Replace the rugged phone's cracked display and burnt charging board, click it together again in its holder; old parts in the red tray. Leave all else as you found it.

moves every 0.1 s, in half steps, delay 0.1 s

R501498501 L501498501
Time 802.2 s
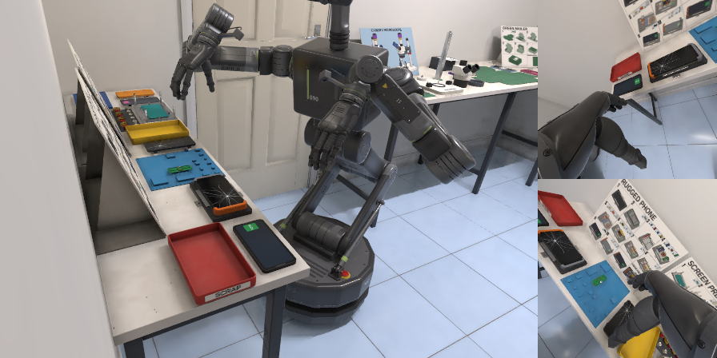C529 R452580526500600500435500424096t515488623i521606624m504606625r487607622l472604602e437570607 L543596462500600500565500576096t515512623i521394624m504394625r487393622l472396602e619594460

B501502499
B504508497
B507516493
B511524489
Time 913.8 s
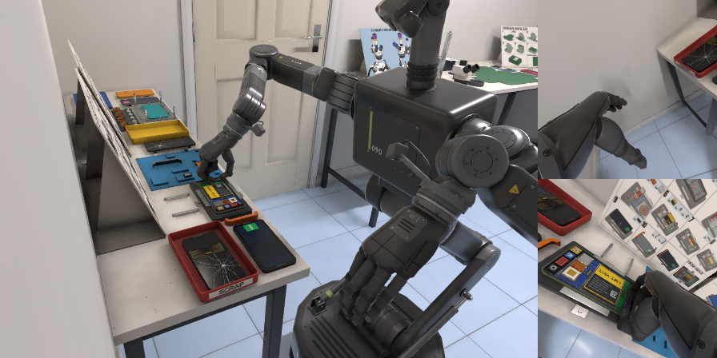C529 R471627475501600497411500455009t518529607i518562608m506545563r490543556l478542551e501564566 L546596349500600500586500552096t515512623i521394624m504394625r487393622l472396602e632585336

Rm500498507r500497504l501497504
Rm500500506r500498505l501498505
R502490502m500501504r500499505l500500503
R502484502m500501503r500501503l500500503
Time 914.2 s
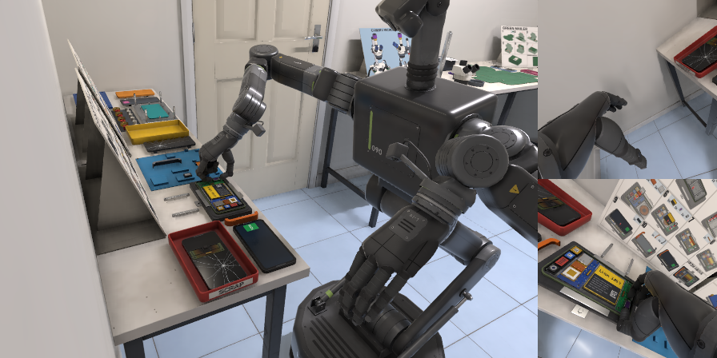C529 R471627475501600497411500455011t518528607i517565608m506543571r490540561l479539556e501564566 L546596349500600500586500552096t515512623i521394624m504394625r487393622l472396602e632585336

R502480500r500500502
R502482500r500500502
Rl500500501
R500492500
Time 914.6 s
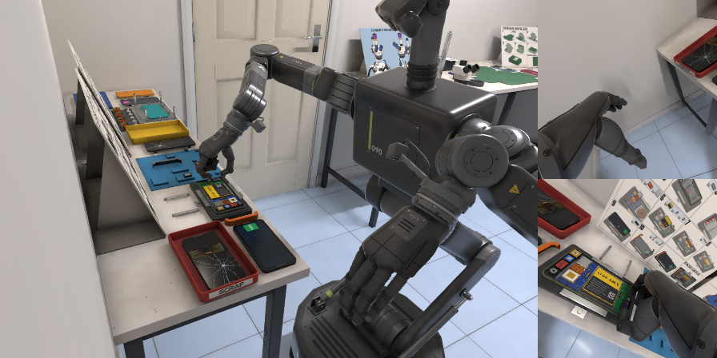C529 R472624476501600497411500455012t518528607i517566608m506544574r490540565l478539559e501563567 L546596349500600500586500552096t515512623i521394624m504394625r487393622l472396602e632585336

R500496500
hold
hold
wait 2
R490496505
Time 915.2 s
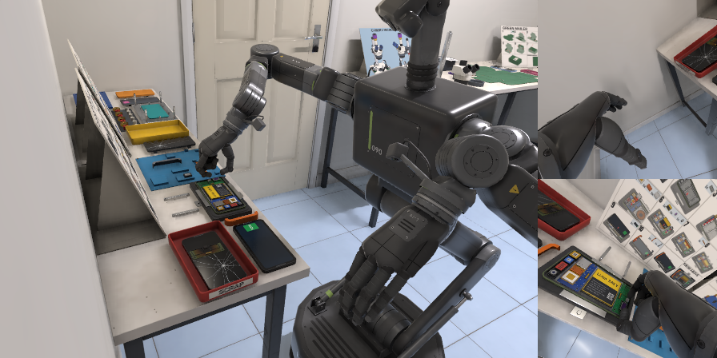C529 R471623475501600497411500455012t518528607i517566608m506544574r490540566l478539559e501563567 L546596349500600500586500552096t515512623i521394624m504394625r487393622l472396602e632585336

R473494512t499499499i500501499
R450492520502504500500
R433496526504508502500t500499500
R423498527504508502500
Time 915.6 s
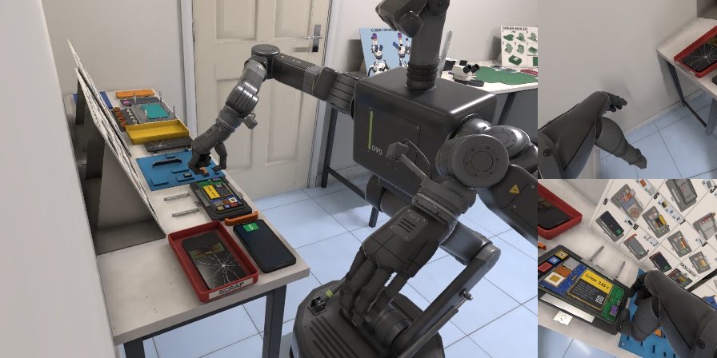C529 R465622478501600498410500456013t517527606i517566607m506544574r490540566l478539559e502563567 L546596349500600500586500552096t515512623i521394624m504394625r487393622l472396602e632585336

R427504526504508502500
R446506519
R469510513
R485508507
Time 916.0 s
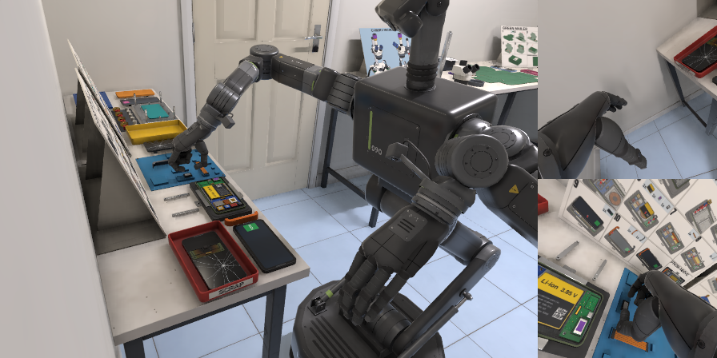C529 R451624482500600500408500460013t518527606i517567607m506544574r490540566l478539559e501563566 L546596349500600500586500552096t515512623i521394624m504394625r487393622l472396602e632585336

R496506504
hold
hold
hold
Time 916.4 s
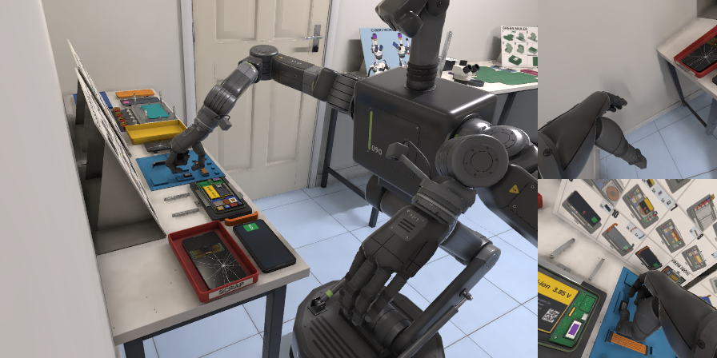C529 R450625483500600500408500460013t518527606i517567607m506544574r490540566l478539559e501564566 L546596349500600500586500552096t515512623i521394624m504394625r487393622l472396602e632585336

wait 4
R502506500
R502514500
R502516502
R502512502
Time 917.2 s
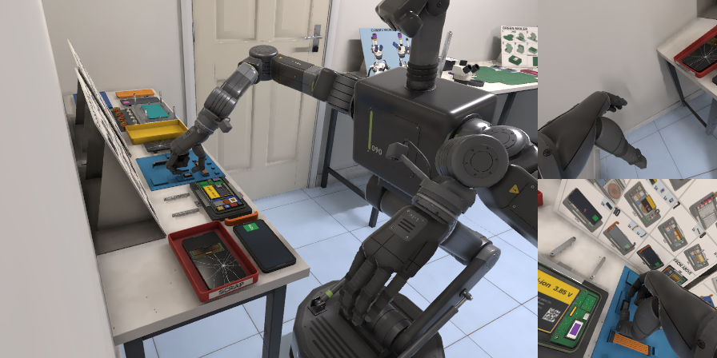C529 R450627483500600500408500460013t518527606i517567607m506544574r490540566l478539559e501564566 L546596349500600500586500552096t515512623i521394624m504394625r487393622l472396602e632585336

hold
hold
hold
R502498500t500505500i501495500
hold
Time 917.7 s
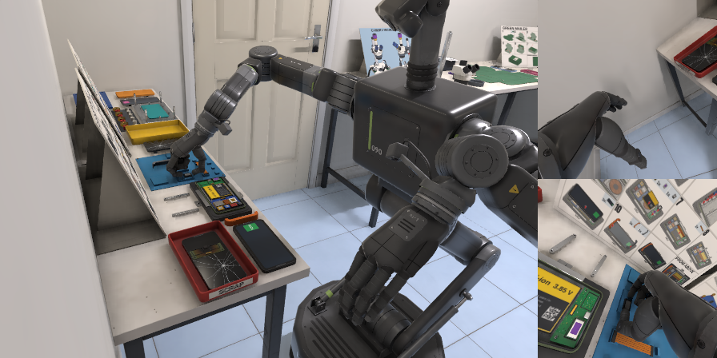C529 R450628483500600500408500460013t518527606i517566607m506544574r490540566l478539559e501564566 L546596349500600500586500552096t515512623i521394624m504394625r487393622l472396602e632585336

Ri500495500
Rt500499500i499500500
Rt500500499i500498499r500500499
Rt500503498i501495498m500500497r500500497l501501498
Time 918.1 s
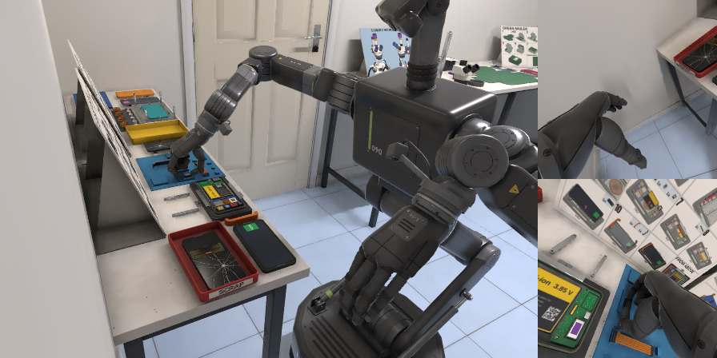C529 R450628483500600500408500460008t517530607i518563608m506544574r490540566l478539559e501564566 L546596349500600500586500552096t515512623i521394624m504394625r487393622l472396602e632585336

Rt500506497i501493497
Rm500500497r500500497l501501497
Ri501493497m500500497r500500497
Rm500500497l500500498
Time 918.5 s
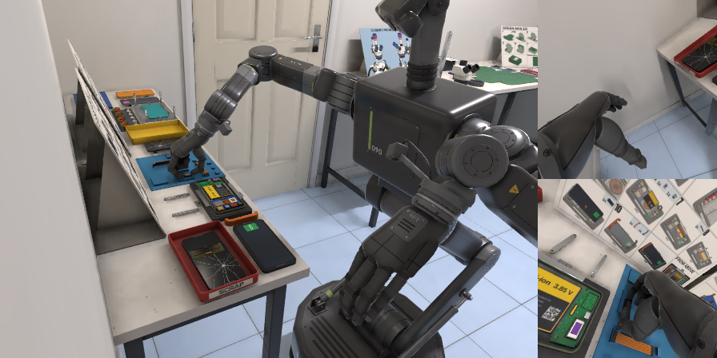C529 R450628483500600500408500460008t517530606i518563608m506544570r490540563l479540556e501564566 L546596349500600500586500552096t515512623i521394624m504394625r487393622l472396602e632585336

R502494500m500500497r500500497l500500498
R502490500m500500497l500500498
R502484500m500500497r500500497l500501498
R502480502e500488500
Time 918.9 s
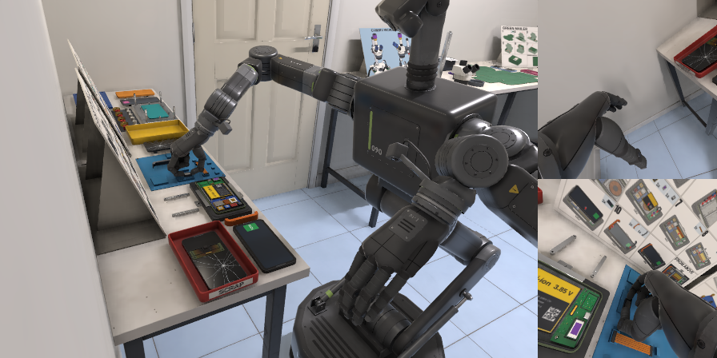C529 R450627483500600500408500460008t517530607i518563608m506544566r491540559l479540554e501564566 L546596349500600500586500552096t515512623i521394624m504394625r487393622l472396602e632585336

R502480502m500501497r499501498l500501498e502490500
hold
hold
Rt501506497r500501499l500500499
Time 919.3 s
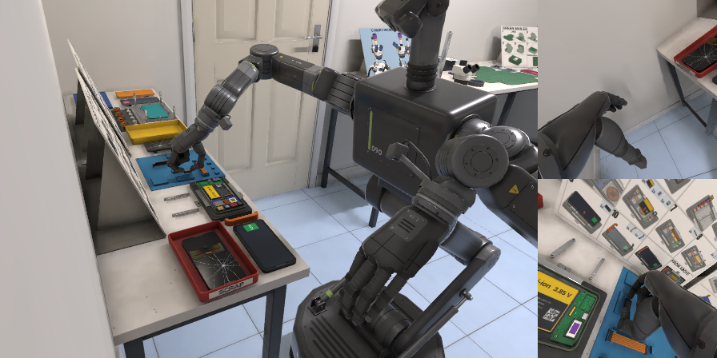C529 R450625483500600500408500460009t517530607i518563608m506545563r490541557l478542552e501563566 L546596349500600500586500552096t515512623i521394624m504394625r487393622l472396602e632585336

hold
R502496498
R508490495r500502499
R515484487
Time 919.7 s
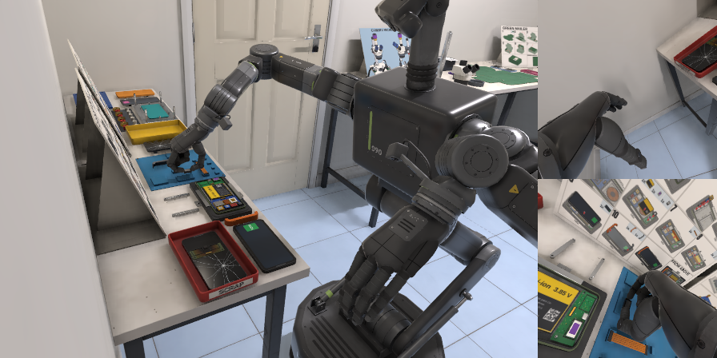C529 R450625483500600500408500460009t518530607i518563608m506545563r490542556l478542551e501563566 L546596349500600500586500552096t515512623i521394624m504394625r487393622l472396602e632585336

R532484473
R548488460498498500500
R554496455
R550502458498496500500
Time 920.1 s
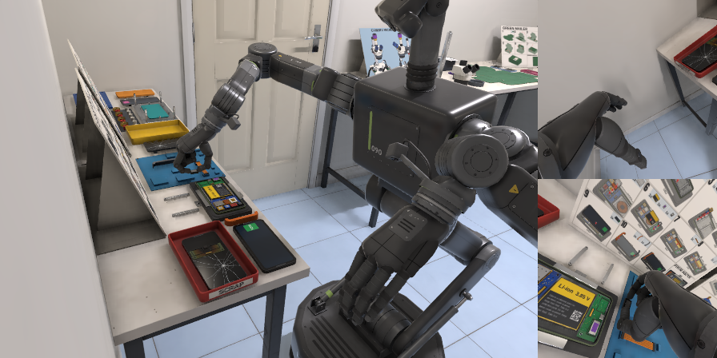C529 R456623478500600499408500460009t518530607i518563608m506545563r490543556l478542551e499562564 L546596349500600500586500552096t515512623i521394624m504394625r487393622l472396602e632585336

R537508469
R524512482
R511510493500500498500
R506506499
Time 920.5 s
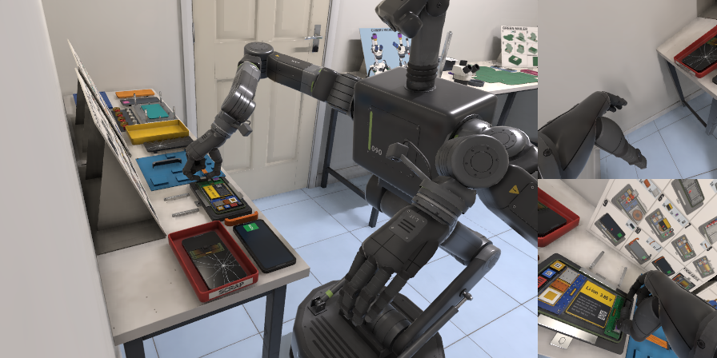C529 R464624471500600499409500458009t518530607i518563608m506545563r490543556l478542551e496561560 L546596349500600500586500552096t515512623i521394624m504394625r487393622l472396602e632585336

R502502500
hold
hold
hold
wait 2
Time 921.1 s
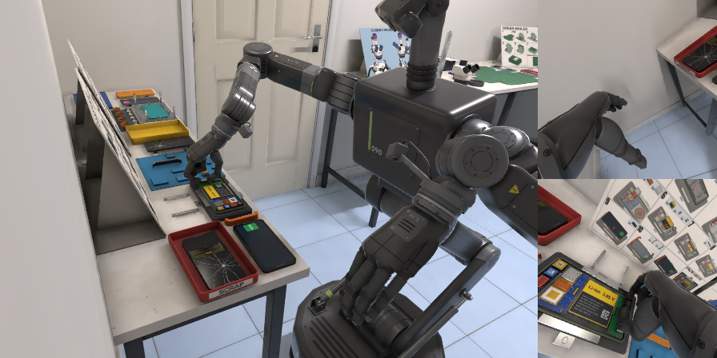C529 R464625471501600499409500458009t518530607i518563608m506545563r490543556l478542551e496561560 L546596349500600500586500552096t515512623i521394624m504394625r487393622l472396602e632585336

hold
R502500502498496502500
R500502502498492502500
R502504502498492500500
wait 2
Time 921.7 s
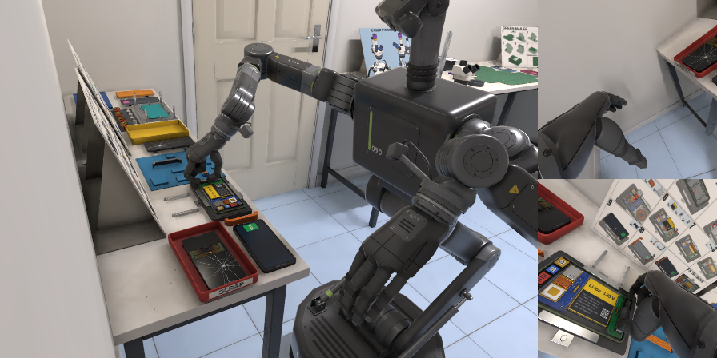C529 R464626471500600498411499455009t518530607i518563608m506545563r490543556l478542551e497562561 L546596349500600500586500552096t515512623i521394624m504394625r487393622l472396602e632585336

Rt499505498i501494498
Rt500502499i501498499
Rt500499500i500501500
Ri500502500
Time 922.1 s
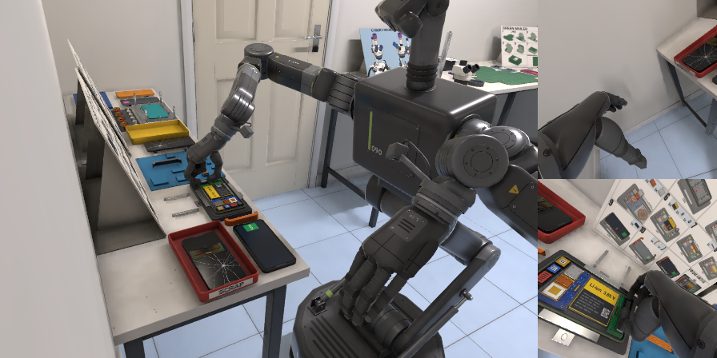C529 R464626471501600498411500454009t518530607i518563608m506545563r490543556l478542551e497562561 L546596349500600500586500552096t515512623i521394624m504394625r487393622l472396602e632585336

Rt500497500i499503500
Ri500503500m500499504r500498504l500499503
Ri500502500m500498507
Rm500498507r500498507l501497504
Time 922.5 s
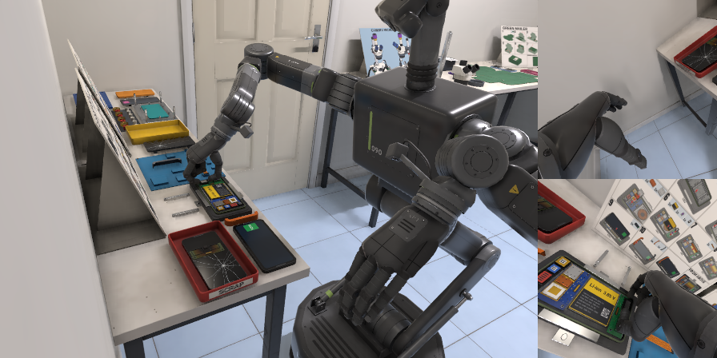C529 R464626471501600498411500455013t518528607i517566608m506544564r490543557l478541552e497562561 L546596349500600500586500552096t515512623i521394624m504394625r487393622l472396602e632585336

Rt499500500m500500506r500500504l501499504
R500492502m500501504r500500504
R500486502m500501503l500501503
R502480500r500500502l500500502
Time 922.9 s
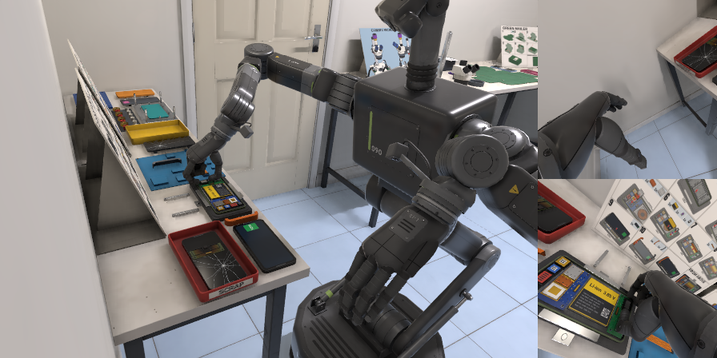C529 R464626471501600498411500454013t517527607i518567608m506543573r490541563l479539557e497562561 L546596349500600500586500552096t515512623i521394624m504394625r487393622l472396602e632585336

R502482500
R502486500r500499501l500500501
Rr500499501
hold
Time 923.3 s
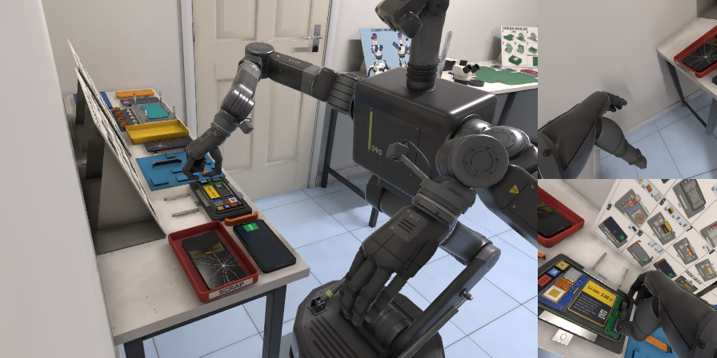C529 R464623471501600498411500454013t517527607i518567608m506544574r490541565l478539559e497561561 L546596349500600500586500552096t515512623i521394624m504394625r487393622l472396602e632585336

hold
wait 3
R499496516
R493494534498500500500t500503500i500497500
R485494559494502497500t500502499i500498499
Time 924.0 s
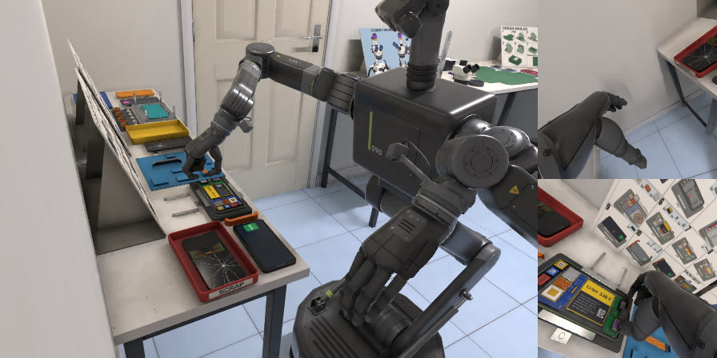C529 R463623473501600498411500455013t517527607i518567608m506544574r490540566l478540559e498562562 L546596349500600500586500552096t515512623i521394624m504394625r487393622l472396602e632585336

R477496578492502495500t500504498i500496498m500500498r500500498l501500498
R471496598490502495500t500499500i500499500m500500501r500500501l501499500
R469498608490504495500t500501500i500498500m499500500r499500500
R471502602490504495500t500500501i500500501m500500501r500500501l500500501
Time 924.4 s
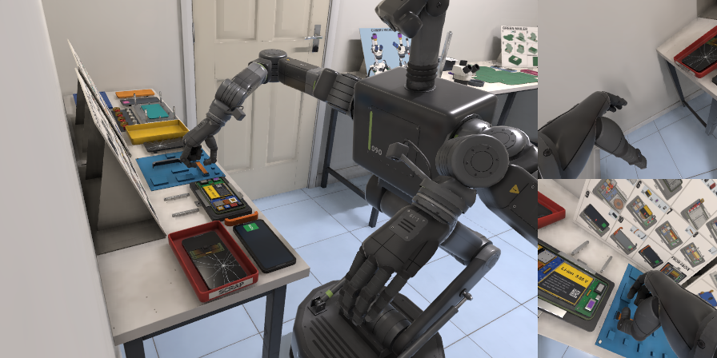C529 R458622488504600492410500456009t517530606i518564607m506543574r490540566l479539559e508568574 L546596349500600500586500552096t515512623i521394624m504394625r487393622l472396602e632585336

R476506586492502497500t500501500i500498500
R485512559494502497500i500500501
R491516535i500500499
R497514514500500500500i500501500
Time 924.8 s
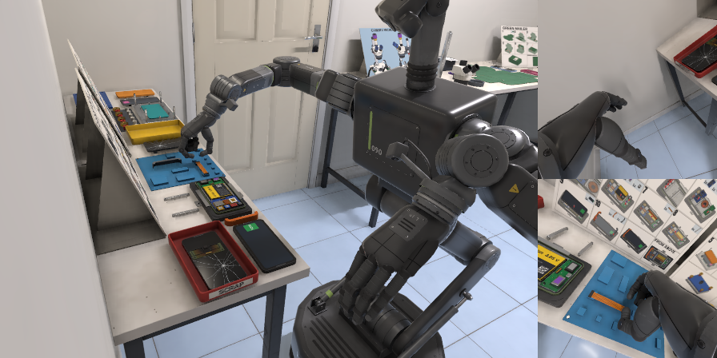C529 R454624504506599487409500457007t517531606i518563608m506543574r490540566l479539559e521574583 L546596349500600500586500552096t515512623i521394624m504394625r487393622l472396602e632585336

R498508504
R500502500
hold
hold
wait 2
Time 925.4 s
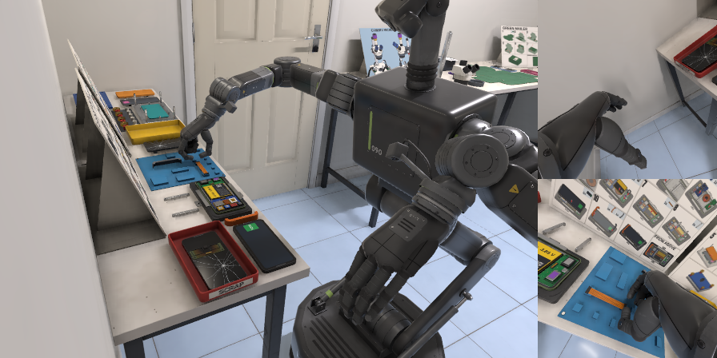C529 R453626505506599487410500457008t517531606i518564608m506543574r490540566l479539559e522574583 L546596349500600500586500552096t515512623i521394624m504394625r487393622l472396602e632585336

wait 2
R502506500
R502514500
R502518500
R502514500
hold
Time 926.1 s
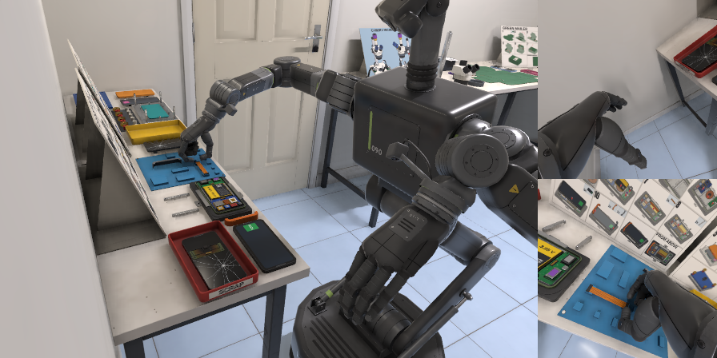C529 R454628505506599487410500457008t517531606i518564608m506543574r490540566l479539559e522574583 L546596349500600500586500552096t515512623i521394624m504394625r487393622l472396602e632585336

hold
hold
Rt500504501i500495500
hold
Ri501495500
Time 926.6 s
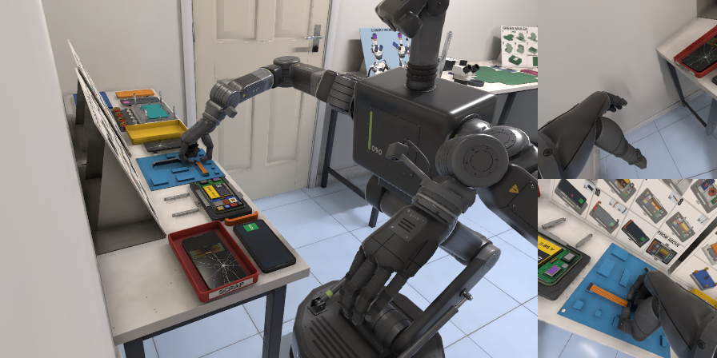C529 R454629505506599487410500457006t517532606i518562608m506543574r490540566l479539559e522574583 L546596349500600500586500552096t515512623i521394624m504394625r487393622l472396602e632585336

Rt501502500i501495500
Rt501500498i501498498
Rt501502497i501496497m500500498r500501498l500500498
Rt501505496i501495496m500500497r500500497
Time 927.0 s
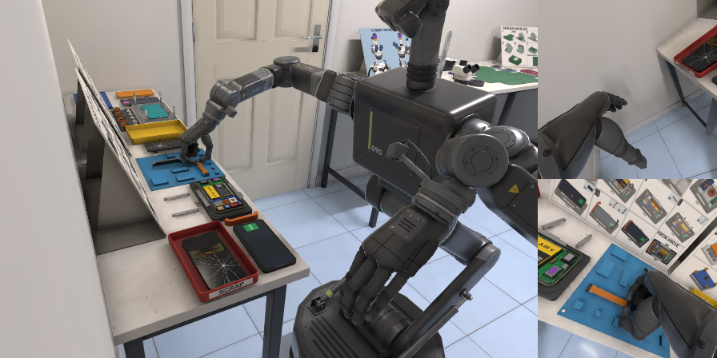C529 R454629505506599487410500457003t518533607i519559609m506543574r490540566l479539559e522574583 L546596349500600500586500552096t515512623i521394624m504394625r487393622l472396602e632585336

Rt500505497m500500497r500500497l501500497
Rt500506497i501493497m500500497r500500497
Rm500500497r500500497l501501498
R500496500m500500497r500500497l500500498
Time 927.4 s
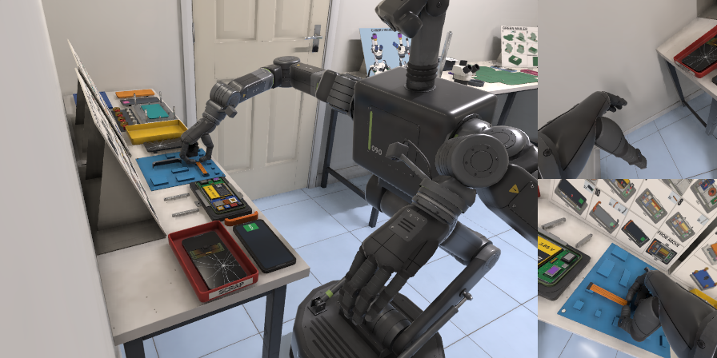C529 R454629505506599487410500457003t518533606i519559608m506544570r490540562l479539556e522574583 L546596349500600500586500552096t515512623i521394624m504394625r487393622l472396602e632585336

R500490500
R502484500m500500497r500500497l500500498
R502478500
R502480500m500500497r500501498l500501498
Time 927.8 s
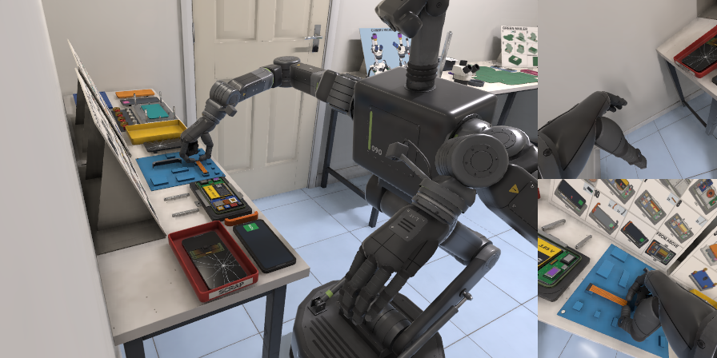C529 R453628505506599487410500457003t518533606i519559608m506544567r491540559l479539554e522574583 L546596349500600500586500552096t515512623i521394624m504394625r487393622l472396602e632585336

hold
hold
Rt500506497m500501499r499501499l500501499
hold
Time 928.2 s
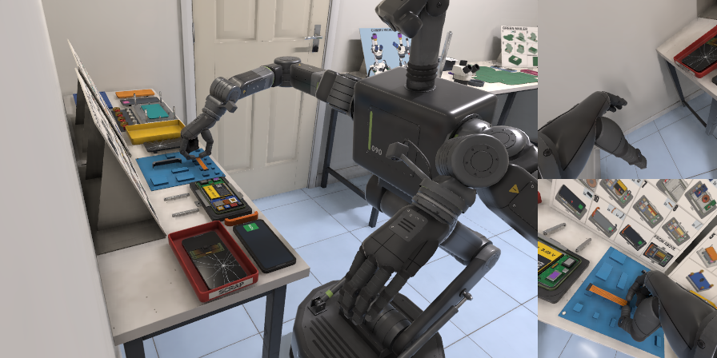C529 R454626505506599487410499457003t518533606i519559608m506544564r491541557l479540552e522574583 L546596349500600500586500552096t515512623i521394624m504394625r487393622l472396602e632585336

R502496498
R505488494m500501499r500501499
R507480485
R517478465
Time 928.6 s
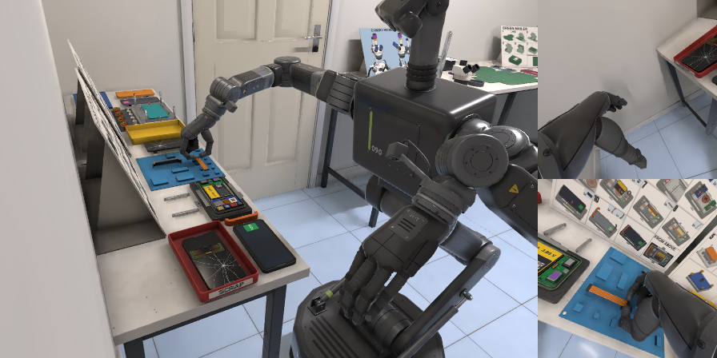C529 R454625504506599487410500457004t518533606i519559608m506545563r490542556l478541551e522574583 L546596349500600500586500552096t515512623i521394624m504394625r487393622l472396602e632585336

R525482442
R535488423
R540494411498502498500
R544498406e442466457 Le500502500
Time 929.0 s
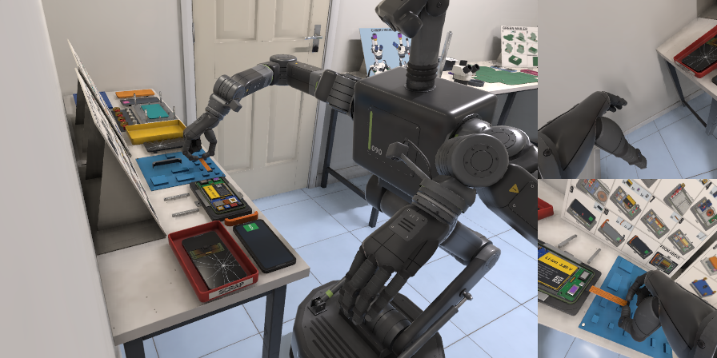C529 R458622494506599487410500457004t518533606i519559608m506545562r490542556l478541551e516572580 L546596349500600500586500552096t515512623i521394624m504394625r487393622l472396602e632585336

R544500408e438460448
R537500417e442462447
R532506433498500500500e452472454
R522510456
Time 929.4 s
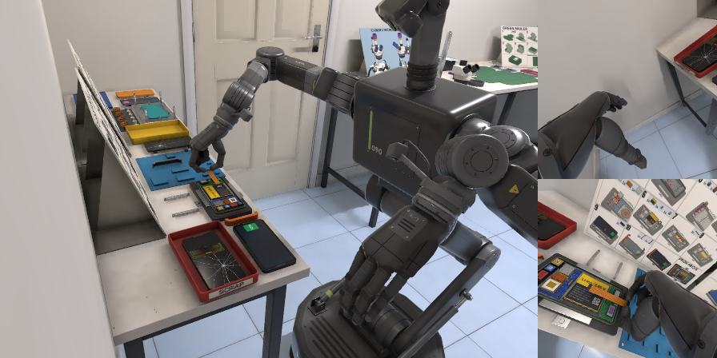C529 R466622476506599486409500458004t518533606i519559608m506545562r490542556l478541551e505565570 L546596349500600500586500552096t515512623i521394624m504394625r487393622l472396602e632585336

R512514475
R507512491
R504508498
hold
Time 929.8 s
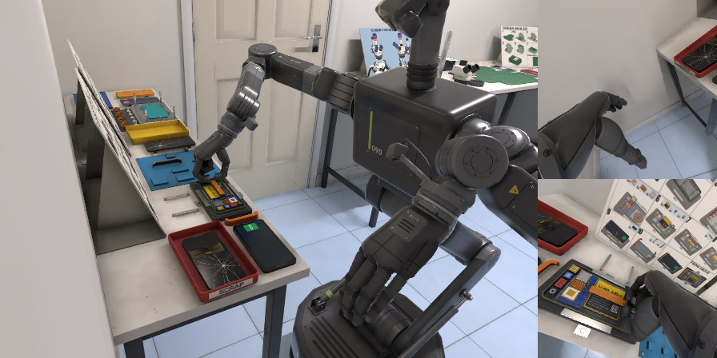C529 R469624470506599486409500458004t518533606i519559608m506545562r490542556l478541551e500563565 L546596349500600500586500552096t515512623i521394624m504394625r487393622l472396602e632585336

hold
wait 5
R500500500498500500500
R500504502496500498500
R500506502
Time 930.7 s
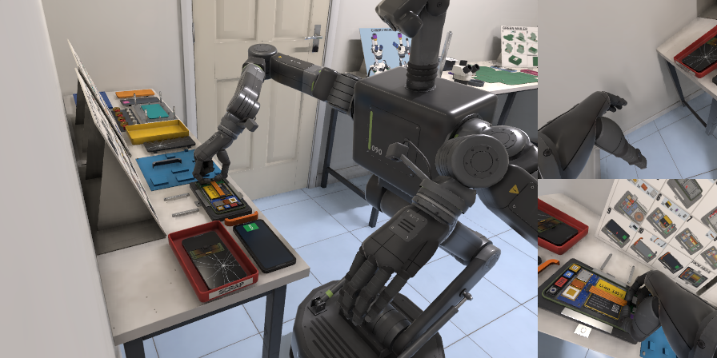C529 R469625470506599485409500458004t518533606i519559608m506545562r490542556l478541551e500563565 L546596349500600500586500552096t515512623i521394624m504394625r487393622l472396602e632585336

R502504502
hold
Rt500504498i500495497
Rt500501499i500498499
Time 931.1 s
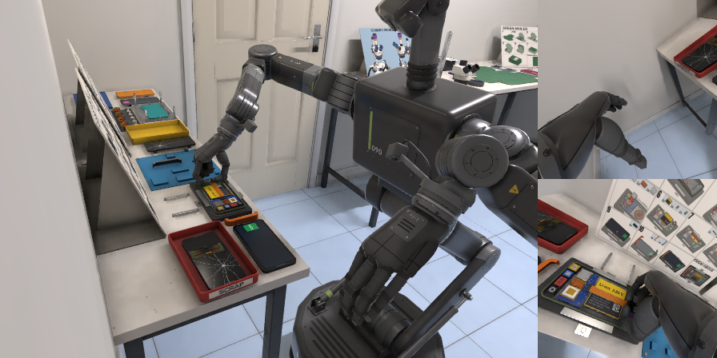C529 R469626470508598484409500458004t518533606i519559608m506545562r490542556l478541551e500563565 L546596349500600500586500552096t515512623i521394624m504394625r487393622l472396602e632585336

Rt500499500i500501500
Rt500498500
Rt500497500i500502500
Rt500498500i500504500m500499504r500500503l500499501
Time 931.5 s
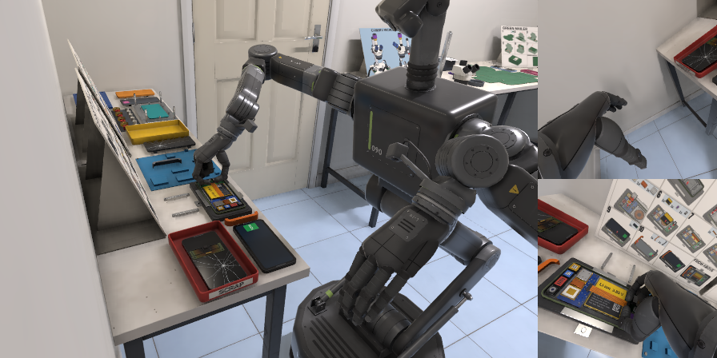C529 R469626470508598484409500458005t518533606i519559608m506545562r490542556l478541551e500563565 L546596349500600500586500552096t515512623i521394624m504394625r487393622l472396602e632585336

Rm500498507r500499504l501498505
Ri499502500m500498507r500497504
Rm500500506r500499505l500499503
Rm500500505r500500504l500500502
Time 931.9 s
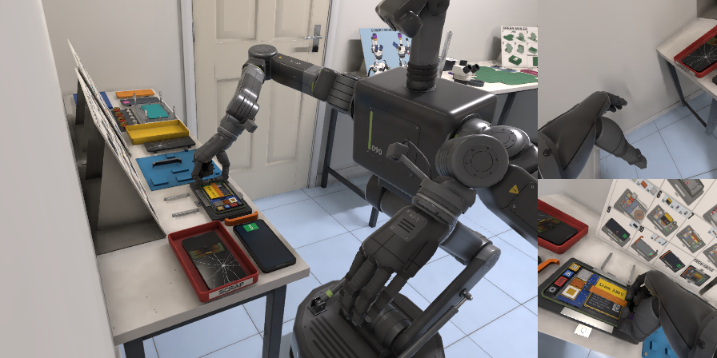C529 R469626470508598484409500458008t518530606i518563608m506543569r490541560l479539555e500563565 L546596349500600500586500552096t515512623i521394624m504394625r487393622l472396602e632585336

Rr500501503l500500502
Rr500500502
Rr500500502l500500502
hold
R502494498
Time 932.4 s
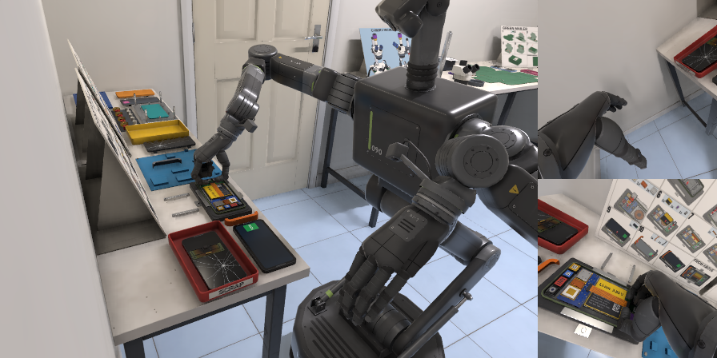C529 R469626470508598484409500458008t518530606i518563608m506543574r490541565l478539559e500563565 L546596349500600500586500552096t515512623i521394624m504394625r487393622l472396602e632585336

R505486494l501500501
R512482483502500502500t500505500i501495500
R519486470506498503500
R521496462508498505500i501494500
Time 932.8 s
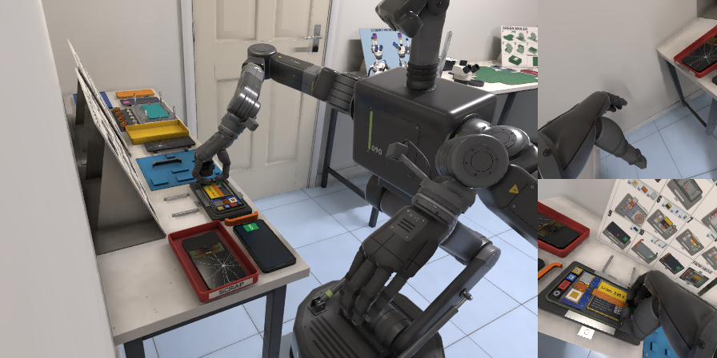C529 R470625469507598484409500458006t518531606i518562608m506543574r490541566l479539560e499563564 L546596349500600500586500552096t515512623i521394624m504394625r487393622l472396602e632585336

R519502468508498503500t500502500
R514506479
R507506491t500502500
R502508498t500498499i500499499
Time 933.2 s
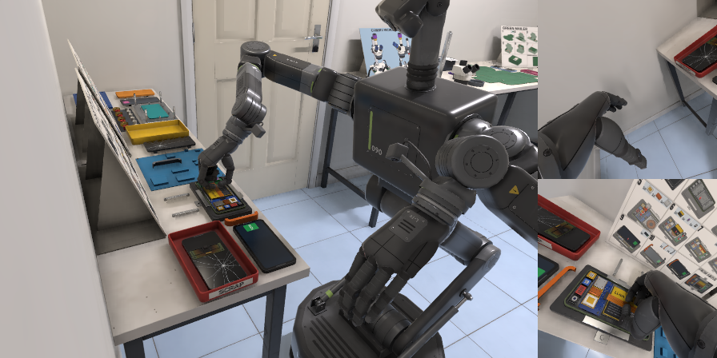C529 R474625462506599489410500457000t518536606i519556608m506543574r490541566l479539560e494560556 L546596349500600500586500552096t515512623i521394624m504394625r487393622l472396602e632585336

R500506502t500501499i500497498m500500499r500500499l500500499
R500506502t500499500i500499500m500500501r500499500l500499500
R502504502t500502499i500498499m500501500l500500499
R502504502t500504498i500497498m500500497r500500497l500500498
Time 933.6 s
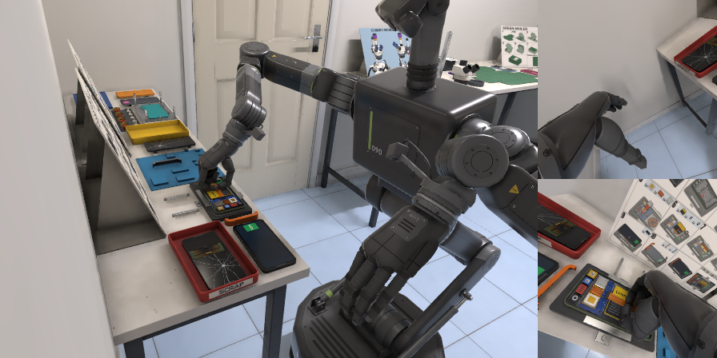C529 R473627462506599489410500457000t518536605i519555607m507543574r490540566l479539559e493560556 L546596349500600500586500552096t515512623i521394624m504394625r487393622l472396602e632585336

Rt500505498i501495497l501500497
Rm500500497r500500497l501501497
Ri500498500m500500497r500500497
R502498500500500502500t500501500i500500501m500500497l500500498
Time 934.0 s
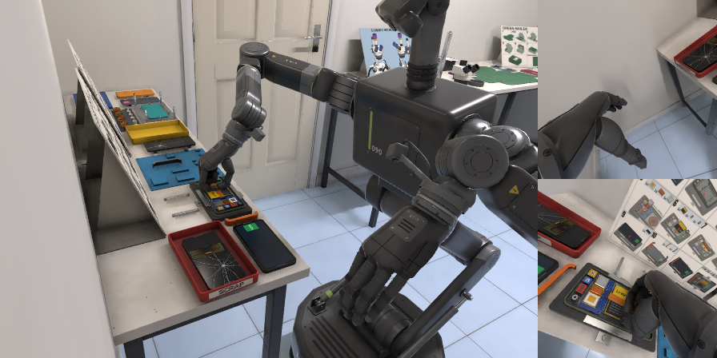C529 R473627462506599489410500457000t518540604i520552605m507543570r490540562l479539556e493561556 L546596349500600500586500552096t515512623i521394624m504394625r487393622l472396602e632585336

Rt500500501i500501501m500500497r500500497l500500498
Ri500502501m500500497r500501498
Rt500499501
R502496500t500498501i499503501m500500501r500500501l500500501
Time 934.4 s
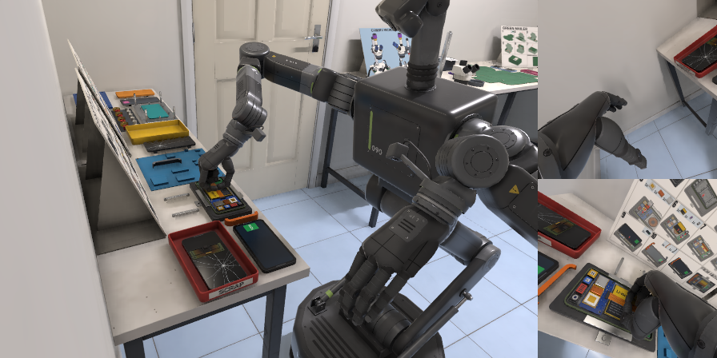C529 R473627462505599489410500457000t518540604i520553606m507543566r490541559l479540554e493561556 L546596349500600500586500552096t515512623i521394624m504394625r487393622l472396602e632585336

R502490502t500495502i499506502m500500506r500500502l500499502
R498482502t500493502i499508502m500498505r500499506l500499505
R494474501i499506501m500499504
R488476499500504500500m499501504r499500504l500501503
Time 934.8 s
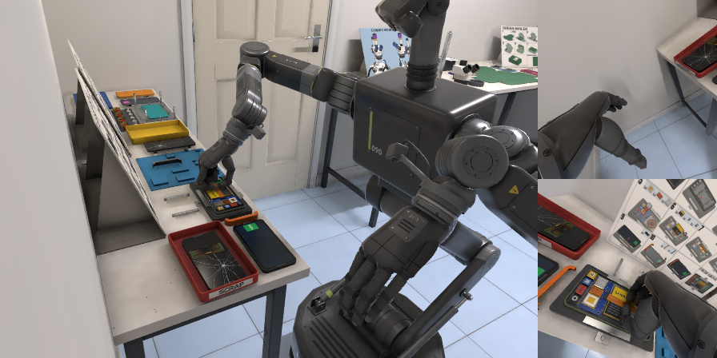C529 R473625462505599489410500457002t518534606i518560608m507542571r491540563l479539557e494560556 L546596349500600500586500552096t515512623i521394624m504394625r487393622l472396602e632585336

R482482498500510500500l500500501e495484488
R482490496500522500500r500500501
R486492499500532500500
R488494499500538500500
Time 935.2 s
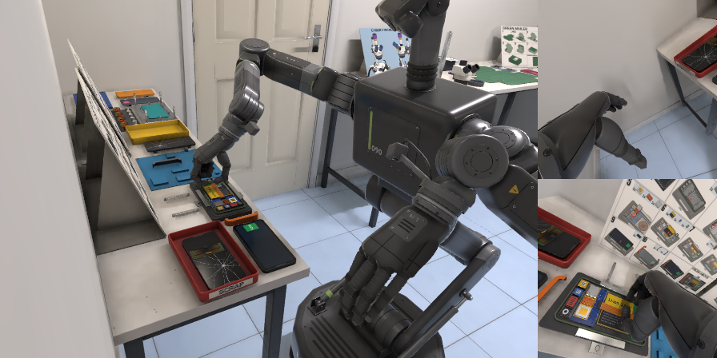C529 R470622461504599488406500466005t518532607i518562608m506543574r490540566l478539559e493558554 L546596349500600500586500552096t515512623i521394624m504394625r487393622l472396602e632585336

R488496501500540500500
R488496499500540502500
R486498499500540502500
R484496499500540500500
